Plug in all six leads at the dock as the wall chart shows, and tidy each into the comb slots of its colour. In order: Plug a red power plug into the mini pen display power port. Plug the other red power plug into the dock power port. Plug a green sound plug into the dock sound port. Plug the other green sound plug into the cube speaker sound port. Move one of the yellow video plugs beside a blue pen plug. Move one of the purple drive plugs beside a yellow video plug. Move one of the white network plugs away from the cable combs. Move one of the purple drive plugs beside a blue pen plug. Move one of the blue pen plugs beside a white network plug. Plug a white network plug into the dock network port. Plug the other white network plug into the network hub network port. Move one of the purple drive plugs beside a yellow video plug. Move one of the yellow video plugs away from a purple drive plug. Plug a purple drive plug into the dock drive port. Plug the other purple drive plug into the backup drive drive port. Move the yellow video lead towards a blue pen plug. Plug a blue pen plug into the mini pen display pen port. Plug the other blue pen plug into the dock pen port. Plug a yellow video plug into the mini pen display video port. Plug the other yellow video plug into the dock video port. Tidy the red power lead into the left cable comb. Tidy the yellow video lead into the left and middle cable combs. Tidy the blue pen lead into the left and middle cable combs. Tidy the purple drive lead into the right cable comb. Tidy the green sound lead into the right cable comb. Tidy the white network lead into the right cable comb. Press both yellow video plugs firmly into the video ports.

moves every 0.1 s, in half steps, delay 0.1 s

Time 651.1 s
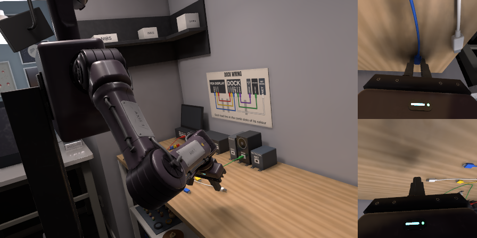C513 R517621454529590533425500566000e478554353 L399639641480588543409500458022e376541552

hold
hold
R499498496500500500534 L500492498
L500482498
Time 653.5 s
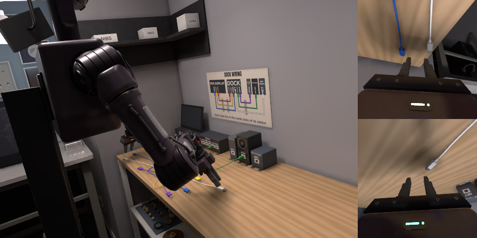C513 R520626474547588489523500597034e486565388 L395628626465586537427500432034e365539550

R503504520500536498500 L493498481500488502500e507518491
R503504522500536498500 L493498479500488502500e504522487
R505502522500536498500 L493498479500488502500e504520487
R503502520500536500500 L493498479500490502500e504516487
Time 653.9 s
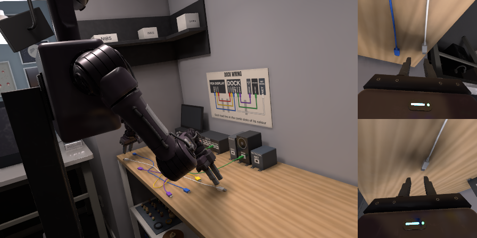C513 R521627479543587475550500587034e486566402 L393628622462586534434500425034e365542548

R502504518500536500500 L493498481502490500500e502516488
R502504518500534498500 L493498481502490500500e504518487
R502502514500528498500 L494496483500492502500e507518489
R501500510500518498500 L496496486500494502500e507514491
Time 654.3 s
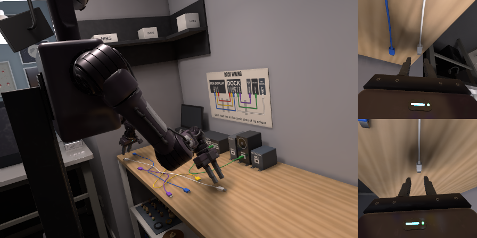C513 R522628484536586464571500571034e484564415 L392628618459586531440500420034e364545545

R499500504500510500500 L497498490e505510493
L499498492500498500500e506504497
hold
hold
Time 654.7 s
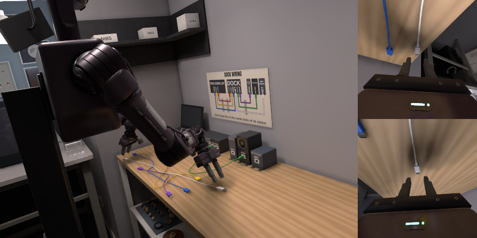C513 R522628485533586462576500566034e483563420 L392628617458585530442500419034e365547543

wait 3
R501498496
hold
R501498496
L499496496
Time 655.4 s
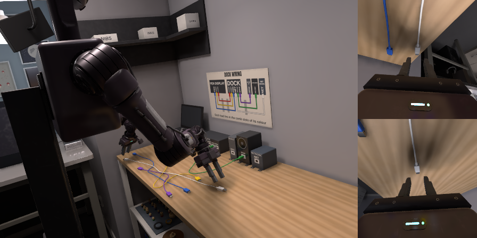C513 R522628485533586462575500566034e483563420 L392628617457585530442500419034e365547543

hold
L498498496
R498506498 L498506496
R498516498500496500500 L498514498
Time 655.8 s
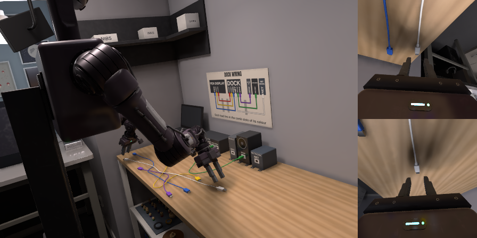C513 R522628485533586462575500566034e483563420 L392628617457585530442500419034e365547543

R498528498502494500500 L500524500502498500500e509512495
R498534500502494500500 L500532500e511518489
R500534500500494500500 L499534496e511516491
R500528498 L499528496
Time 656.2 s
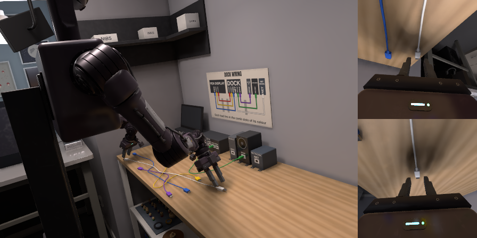C513 R522634485535586463573500568034e481563421 L391634617457585530443500418034e366550542

R498520496 L499520496
R498512498 L500510498
hold
R500500498
